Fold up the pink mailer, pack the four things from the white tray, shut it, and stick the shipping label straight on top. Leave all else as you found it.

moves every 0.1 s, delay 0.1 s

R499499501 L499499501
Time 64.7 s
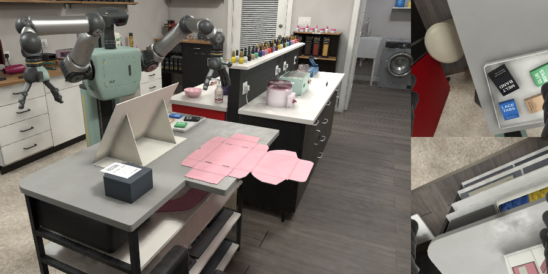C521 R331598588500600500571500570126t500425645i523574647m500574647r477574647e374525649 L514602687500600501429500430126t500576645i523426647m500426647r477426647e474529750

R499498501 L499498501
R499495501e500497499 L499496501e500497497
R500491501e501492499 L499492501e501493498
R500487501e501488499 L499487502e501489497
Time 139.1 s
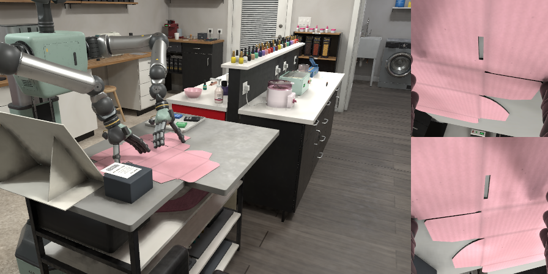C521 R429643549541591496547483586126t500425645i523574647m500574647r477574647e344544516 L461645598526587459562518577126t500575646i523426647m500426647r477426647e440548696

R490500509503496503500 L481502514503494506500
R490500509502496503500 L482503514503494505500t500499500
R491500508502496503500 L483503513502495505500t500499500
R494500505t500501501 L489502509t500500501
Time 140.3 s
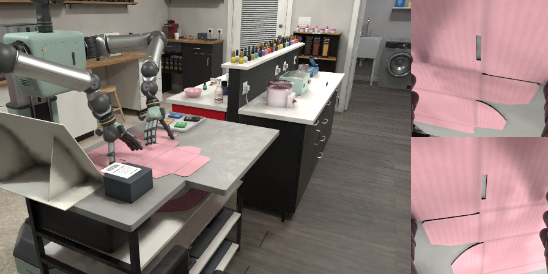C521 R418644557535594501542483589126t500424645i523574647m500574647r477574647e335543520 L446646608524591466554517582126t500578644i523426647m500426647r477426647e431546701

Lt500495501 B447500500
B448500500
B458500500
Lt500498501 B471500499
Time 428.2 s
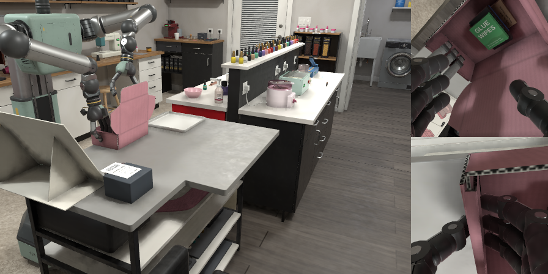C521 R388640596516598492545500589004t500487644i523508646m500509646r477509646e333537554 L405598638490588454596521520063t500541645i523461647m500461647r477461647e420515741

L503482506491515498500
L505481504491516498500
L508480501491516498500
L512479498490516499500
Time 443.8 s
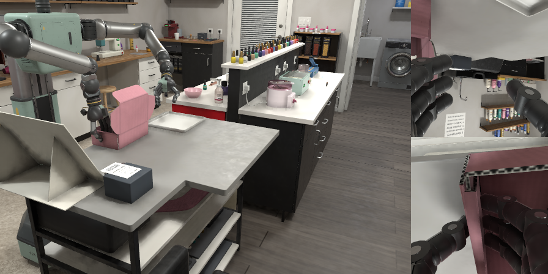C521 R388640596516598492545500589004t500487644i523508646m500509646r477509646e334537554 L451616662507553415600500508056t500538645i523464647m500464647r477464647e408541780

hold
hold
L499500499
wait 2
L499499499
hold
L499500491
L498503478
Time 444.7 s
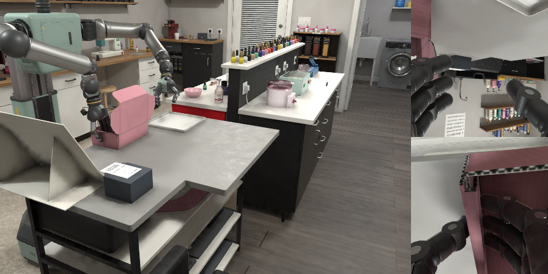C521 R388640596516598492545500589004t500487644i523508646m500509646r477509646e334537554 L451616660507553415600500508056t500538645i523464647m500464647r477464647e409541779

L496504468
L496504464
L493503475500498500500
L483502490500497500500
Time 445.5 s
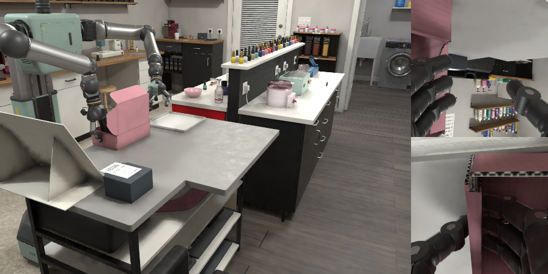C521 R388640596515598492546501589004t500486644i523509646m500507646r477506645e333537554 L440618650520553418597500524056t500538645i523464647m500464647r477466647e411544776

L478498493500497500500
L482499487500508500500r500494500
L487498481500516500500
L490499478500518500500r500496500
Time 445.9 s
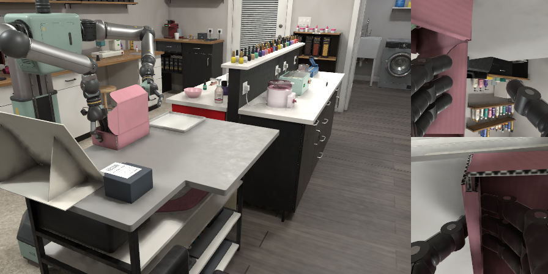C521 R388640596515598492545501589004t500486644i523508646m500507646r477507645e334537554 L432617644511553416599500513056t500538645i523464647m500464647r477464647e412545773

L494499475500519500500r500496500e514496473
L497500473501519500500e516494466
L503500472501517499500
L508501472500514499500
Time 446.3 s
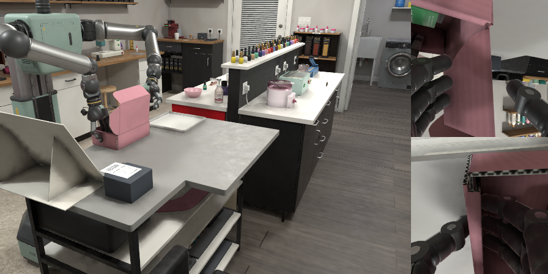C521 R389640596515598492545500589004t500486644i523508646m500508646r477507645e334537554 L431618634490553416599500489056t500538645i523464647m500464647r477460647e418543760

L512500477500508500500r500501500
L513500483500501500500
L510500491500497500500r500502500
L505500496r500503500
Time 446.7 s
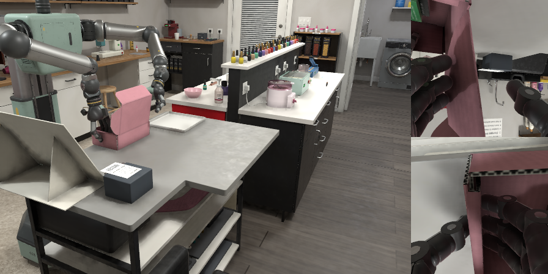C521 R389640596516598492545500589004t500486644i523508646m500508646r477507645e334537554 L436618627485553416599500483057t500538645i523464647m500464647r477460647e421544752

Lr500504500
Lr500505500
Lr500505500
Lr500505500
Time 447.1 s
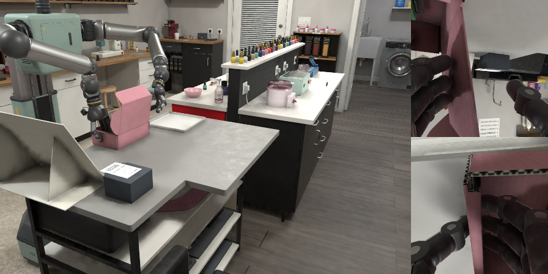C521 R389640596516598492545500589004t500486644i523508646m500508646r477507645e334537554 L436618626486553416599500484057t500538645i523464647m500463647r477462647e421544751

Lr500505500
hold
Lr500505500
Lr500505499
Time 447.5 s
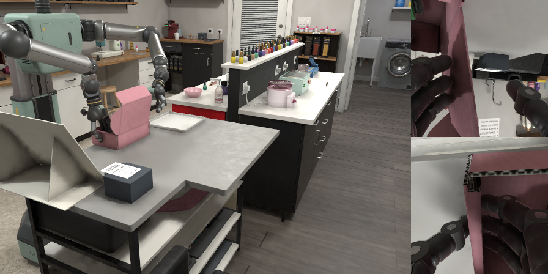C521 R389640596516598492545500589004t500486644i523508646m500508646r477507645e334537554 L436618626486553416599500484057t500538645i523464647m500464647r477463647e421544751

L498499500500502500500
L495498500500506500500
L493497503500506500500
Ri500490496m500489496r500491496 L493497510500500500500
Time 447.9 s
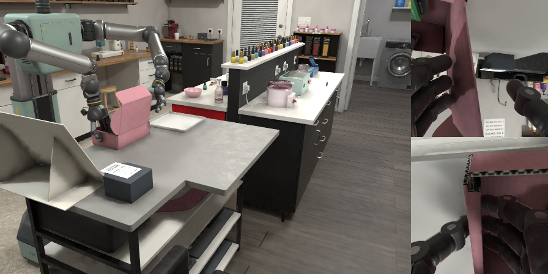C521 R389640596516598492545500589004t500486644i523508646m500508646r477507645e334537554 L435617627481553417598500478056t500538645i523464647m500464647r477465646e421543751

L494498517500493500500
L496498519500489500500
L498499518500488500500r500501500
L501499517500488500500e493499519
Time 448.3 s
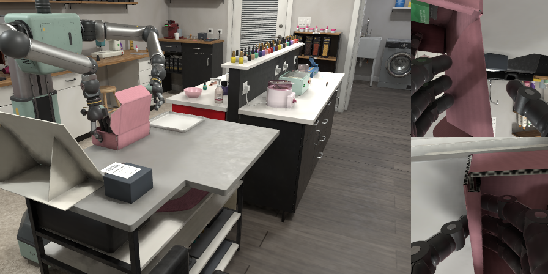C521 R389640596516598492545500589004t500486644i523508646m500508646r477507645e334537554 L434617636495553415600500494056t500538645i523464647m500464647r477466646e418544761

L502500517500488500500
L504499516500488500500r500500501
L507500516500488500500
L511500515500488500500r500499501
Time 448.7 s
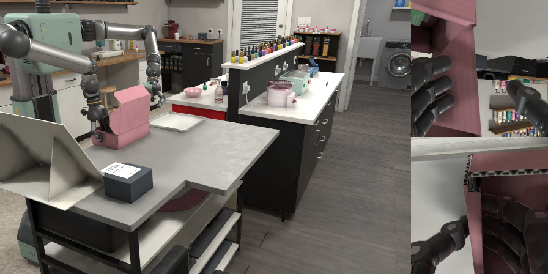C521 R389640596516598492545500589004t500486644i523508646m500508646r477507645e334537554 L436617642509553416600500510056t500538645i523464647m500464647r477466647e415544770

L506499516503489501500r500499500
L493497519510491503500r500498500
L482495522516493504500
L478494523518494505500
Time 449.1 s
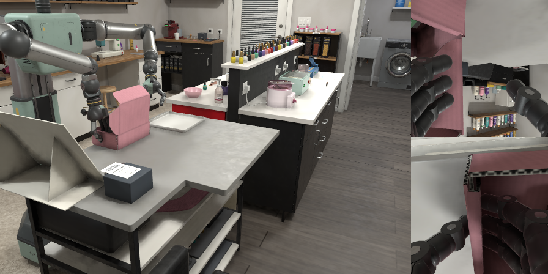C521 R389640596516598492545500589004t500486644i523508646m500508646r477507645e334537554 L433616652518566427597501525056t500538645i523464647m500464647r477464647e412540774

L478494523518494505500e502476495
L478495522518494505500e505476490
L483496518515495504500e505479489
Rr500492497 L491497509e504488490
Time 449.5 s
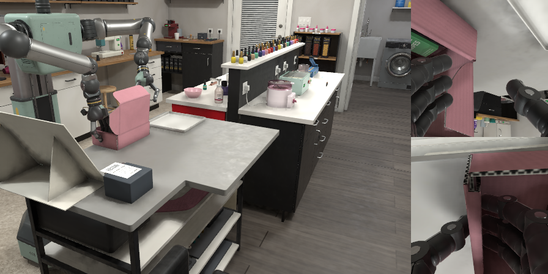C521 R389640596516598492545500589004t500486644i523509646m500508646r477507645e334537554 L427614660519580443595500532056t500538645i523464647m500464647r477464647e413531773

L496500503e502497495
L500500500501500500500e502500496
L500500500
hold
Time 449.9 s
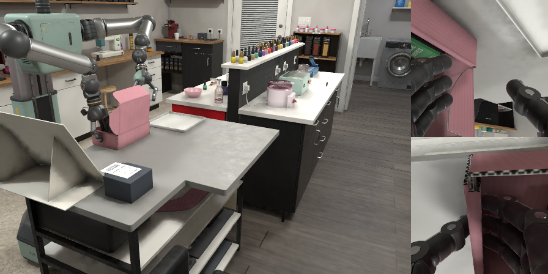C521 R389640596516598492545500589004t500486644i523509646m500508646r477507645e334537554 L426614661519582445595500532056t500538645i523464647m500464647r477464647e413530772

hold
L509502490493502498500
L518504480485504496500
L523506478482505495500
L523505477482505494500
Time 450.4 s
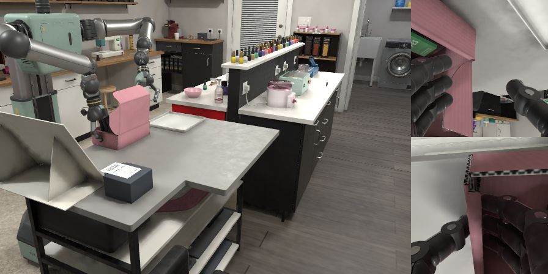C521 R389640596516598492545500589004t500486644i523509646m500508646r477507645e334537554 L432616654519571432596501528056t500538645i523464647m500464647r477464647e412537774

L520504477482505495500
L515504477484507495500
L502502478490512497500
L490499477496516499500e510501480
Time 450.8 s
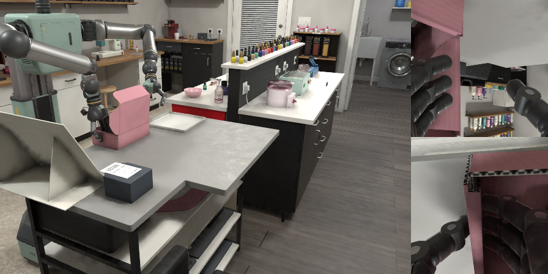C521 R389640596516598492545500589004t500486644i523509646m500508646r477507645e334537554 L438617644513554417599500516056t500538645i523464647m500464647r477464647e414544771

L488498477499518499500e512496475
L491499476499519499500r500498500e512496473
L495500476500519500500
L498500476500519500500r500498500
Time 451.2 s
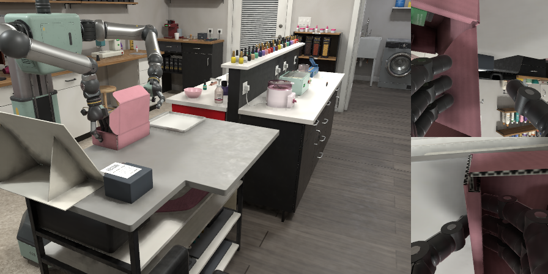C521 R389640596516598492545500589004t500486644i523509646m500508646r477507645e334537554 L434617636493552415600500492056t500538645i523464647m500464647r477465647e419543760

L501500476500519500500
L502501480501518500500
L502500488501511500500
Lr500501500
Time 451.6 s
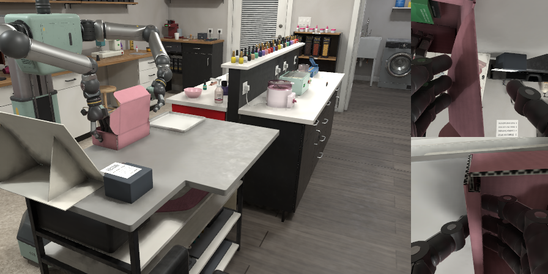C521 R389640596516598492545500589004t500486644i523509646m500508646r477507645e334537554 L434617627470553420594500465056t500538645i523464647m500464647r477462647e422542746

hold
Lr500502500
hold
hold
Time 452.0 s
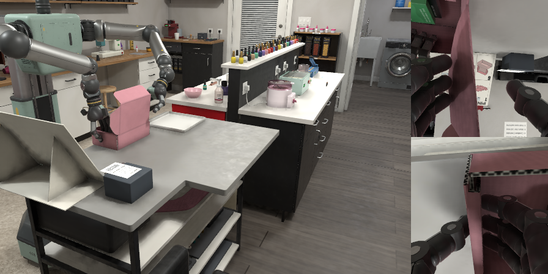C521 R389640596516598492545500589004t500486644i523509646m500508646r477507645e334537554 L434617626470553421593500464056t500538645i523464647m500464647r477462647e422542746

Lt500496500i500504500m500504500r500501500
Lt500495500i500505500m500505500r500500499
L499500499i500505500m500505500r500500499
Lt500495500i500505500m500501500r500500501
Lt500495500i500505500r500500501
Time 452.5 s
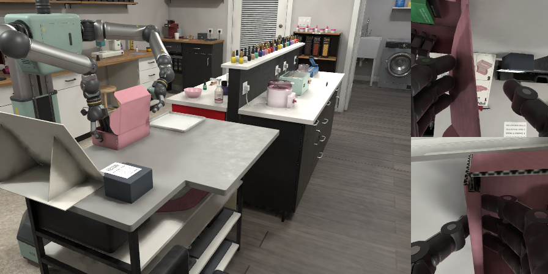C521 R389640596516598492545500589004t500486644i523509646m500508646r477507645e334537554 L434617626470553421593500464049t500533645i523469647m500467647r477462647e422542746

Lt500495500i500505500
Lt500495500i500501500
Lt500495500
Lt500495500
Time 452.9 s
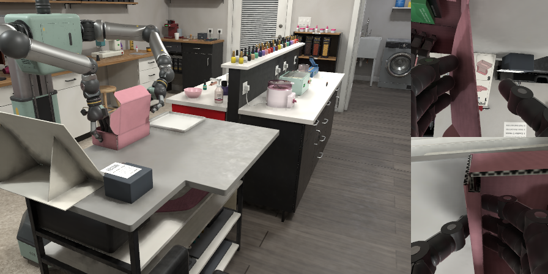C521 R389640596516598492545500589004t500486644i523509646m500508646r477507645e334537554 L434617626470553421593500465044t500528645i523470647m500466647r477462647e422542746

Lt500495500
Lt500495500
Lt500495500
Lt500495500
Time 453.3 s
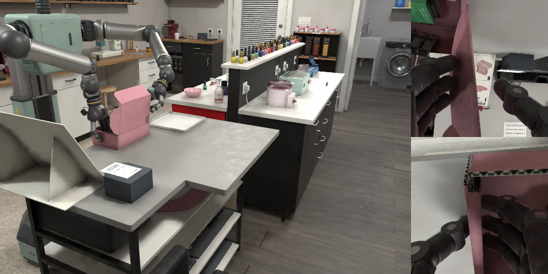C521 R389640596516598492545500589004t500486644i523509646m500508646r477507645e334537554 L434617626470553421593500465039t500523645i523470647m500466647r477462647e422542746

Lt500495500
Lt500495500
Lt500495500
Lt500495500
